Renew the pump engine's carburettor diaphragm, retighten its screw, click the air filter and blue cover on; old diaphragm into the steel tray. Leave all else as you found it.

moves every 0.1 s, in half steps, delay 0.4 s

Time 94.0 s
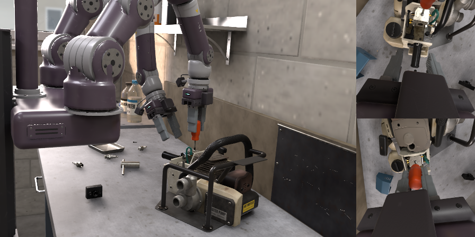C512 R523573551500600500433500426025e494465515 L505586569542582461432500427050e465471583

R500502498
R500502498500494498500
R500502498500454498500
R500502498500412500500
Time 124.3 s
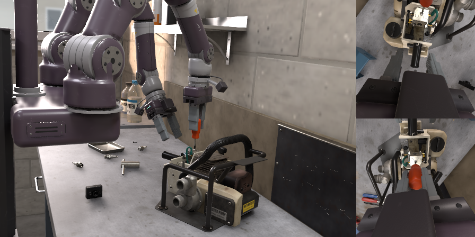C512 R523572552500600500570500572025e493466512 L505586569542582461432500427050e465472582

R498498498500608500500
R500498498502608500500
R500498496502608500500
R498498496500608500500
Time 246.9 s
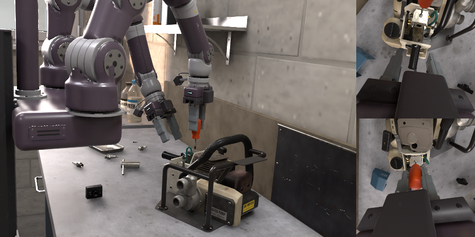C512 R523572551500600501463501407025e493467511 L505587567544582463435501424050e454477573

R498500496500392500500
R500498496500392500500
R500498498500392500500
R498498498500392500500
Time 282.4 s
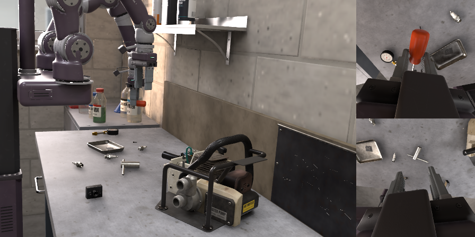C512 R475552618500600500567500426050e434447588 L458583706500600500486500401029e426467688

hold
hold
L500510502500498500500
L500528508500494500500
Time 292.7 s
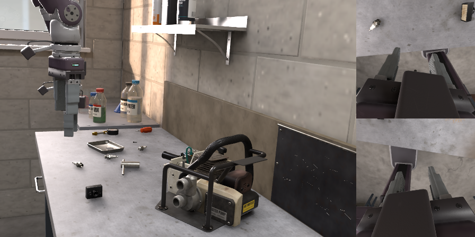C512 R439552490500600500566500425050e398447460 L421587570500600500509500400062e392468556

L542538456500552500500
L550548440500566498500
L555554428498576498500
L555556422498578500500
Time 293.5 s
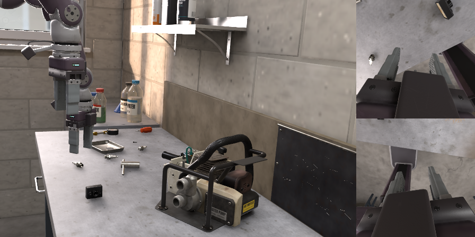C512 R439552490500600500566500425050e398447460 L435600555499600500449500414062e406482546

L522514474498522498500
L508506488498512498500
hold
hold
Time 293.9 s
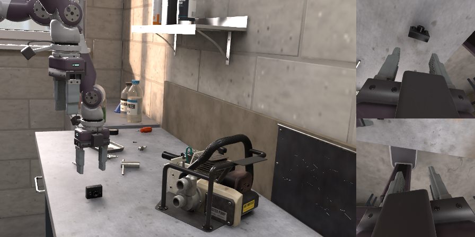C512 R439552490500600500566500425050e398447460 L446610541499600501416500446062e413493538

L498498500
hold
hold
hold
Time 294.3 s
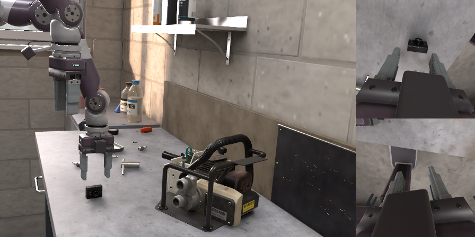C512 R439552490500600500566500425050e398447460 L448612538500600500412500453062e413494537

L498498502
hold
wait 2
L496506500500498500500
L494514498500496500500
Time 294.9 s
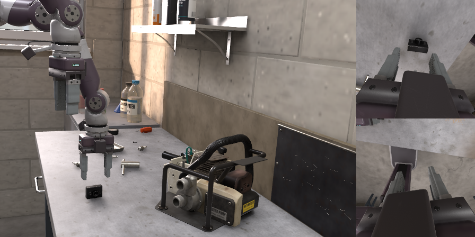C512 R439552490500600500566500425050e398447460 L448612539500600500412500453062e413494537

L492528496500494500500
L492538496500494500500
L494538498
L496532500
L498522500
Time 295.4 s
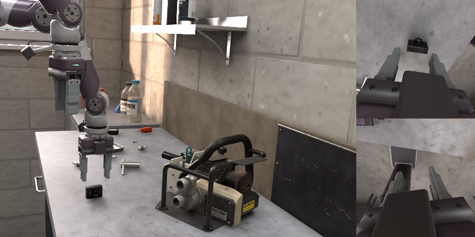C512 R439552490500600500566500425050e398447460 L448614538500600500413500451062e414497537

L498512500
L498504500
hold
L498498500500500498460
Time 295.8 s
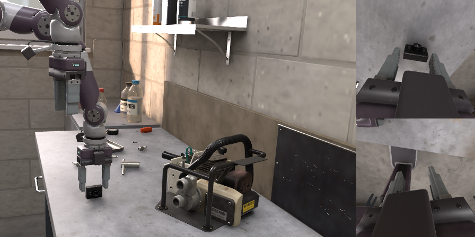C512 R439552490500600500566500425050e398447460 L447622538499600500414499449062e416503537

L498498500500500498460
L498498500500500500460
L498500500500500500490
L498500500500500500490
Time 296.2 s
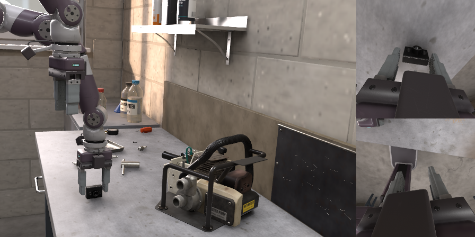C512 R439552490500600500566500425050e398447460 L447624538500600500414500449062e416504537

L498498500500500500490
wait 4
L498492500
L498484500
L498472500
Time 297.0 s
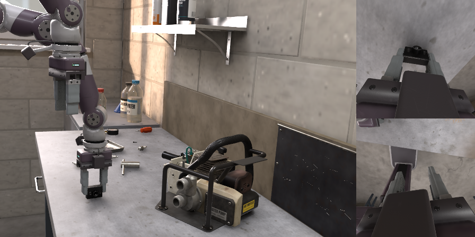C512 R439552490500600500566500425050e398447460 L447624538500600500414500449047e416504537

L498460500
L498440500
L498422500
L496408500
L498396500
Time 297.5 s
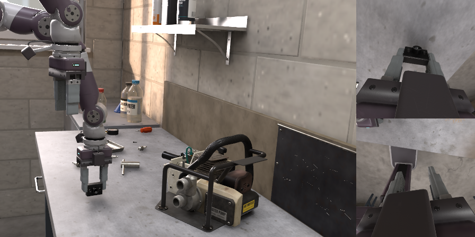C512 R439552490500600500566500425050e398447460 L447619538500600500414500449047e414499537

L498390500
L498388500
L498398500
L498416500
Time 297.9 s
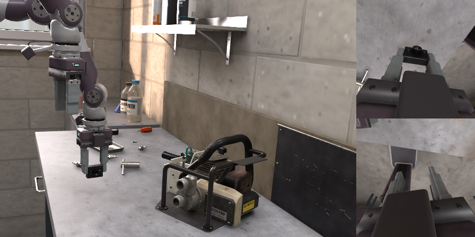C512 R439552490500600500566500425050e398447460 L447602538501600500414501449047e408483536

L498440500
L498462500
L500482500
hold
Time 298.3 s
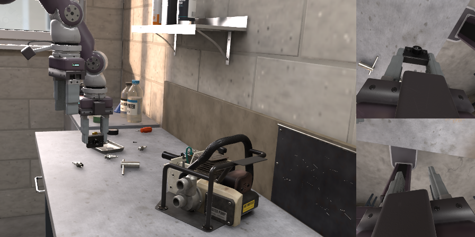C512 R439552490500600500566500425050e398447460 L447579538501600500414501449047e400468536

hold
hold
L496498500
B505499500
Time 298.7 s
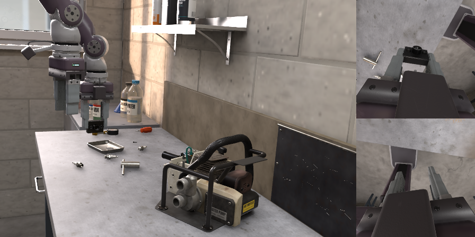C512 R439552490500600500566500425050e398447460 L447572538500600500414500449047e398466536

B514497500
B525494500
B534492500
B542490500
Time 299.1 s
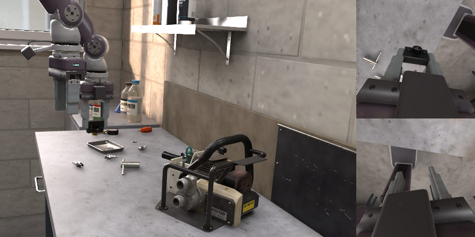C512 R439552490500600500566500425050e399447460 L447572538500600500414500449047e399466536

B549489500
B555488500
B559487500
B561486500
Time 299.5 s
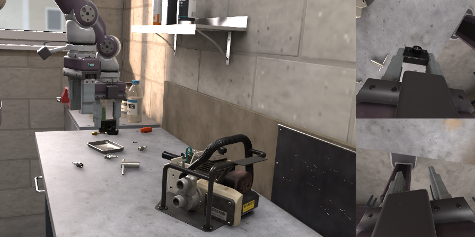C512 R453552493500600500566500425050e413447464 L461572541500600500414500449047e413466540

B560486501
B559486501
B555487500
B550488500
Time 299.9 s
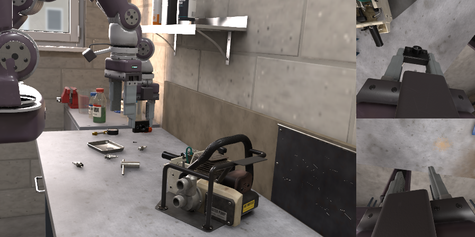C512 R479552499500600500566500425050e438447470 L487572548500600500414500449047e438466546

B544490500
B536492500
B527494500
B517496500
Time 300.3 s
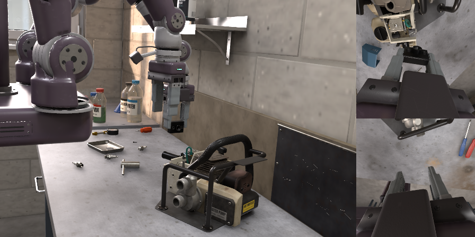C512 R504552505500600500566500425050e462447475 L512573553500600500414500449047e462466551

B507498500
hold
hold
hold
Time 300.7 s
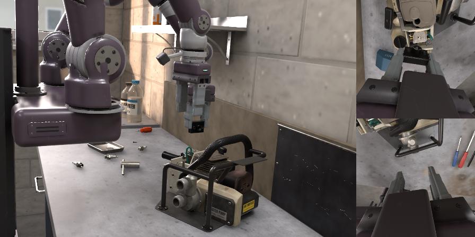C512 R516552508500600500566500425050e475447478 L524573556500600500414500449047e474465554

hold
hold
hold
hold
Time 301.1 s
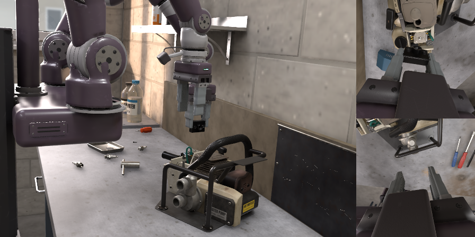C512 R515552508500600500566500425050e475447478 L523572556500600500414500449047e475466554

hold
hold
R506502504 L490502502500494500500
R516508512 L482510506500488500500
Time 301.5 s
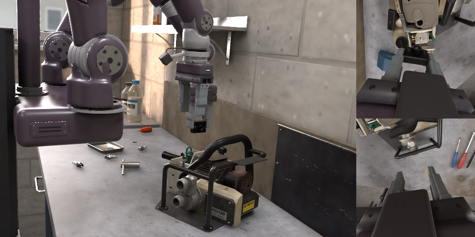C512 R516552508500600500566500425050e475447478 L524572556500600500414500449047e475466554

R530514522e536506528 L472520512500482500500e496500502
R540520530e548514536 L464528514500476500500
R552526538e554524540 L458532516500472500500
R562530544e558534542 L460532514500472500500
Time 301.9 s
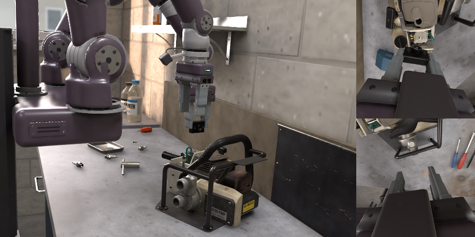C512 R518553509500600500566500425050e477448480 L522574557500600500416500445047e474466555

R566530545e560538540 L470526510500480500500
R564530544e556540540 L482518506502488500500
R558528540e550538536 L490508502
R550522534
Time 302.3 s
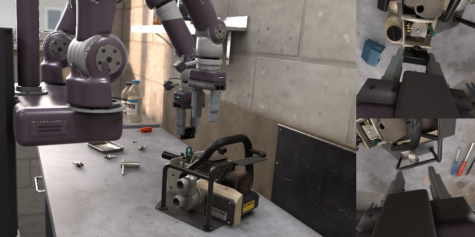C512 R529558517499600500566500425050e489453488 L514580560500600499429500430047e473467557

R534514522
R520508514
R508502506
R500500502500498498500
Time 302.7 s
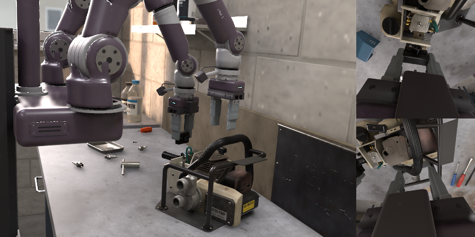C512 R542565526499600500566500425050e501461496 L512583561500600500433500426047e474467557

hold
hold
hold
R498498498
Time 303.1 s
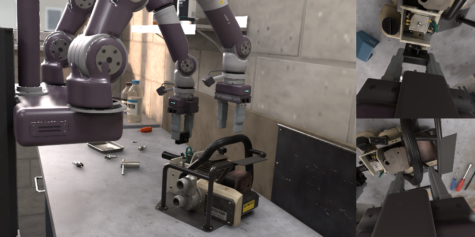C512 R545566528500600500567500426050e503463498 L512583561500600500433500426047e473467557

R498502498e498508496 L498500498
R498510498 L498502498
R500520496 L500508498
R502532494 L504516496
R500538494 L508524494498498500500
R500534496 L508528494
